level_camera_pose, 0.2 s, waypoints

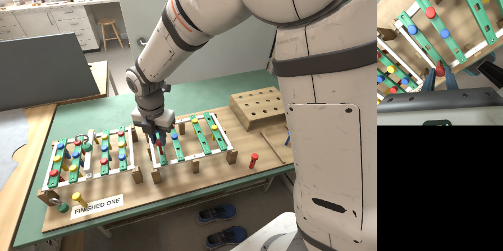R -110 464 404, 0 100 0, 96 0 -30, 21. Base. Camera 632, -2 70 71, 100 3 0
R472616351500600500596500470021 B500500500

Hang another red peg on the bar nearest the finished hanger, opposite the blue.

R473629351499600499596501471016 B501500500
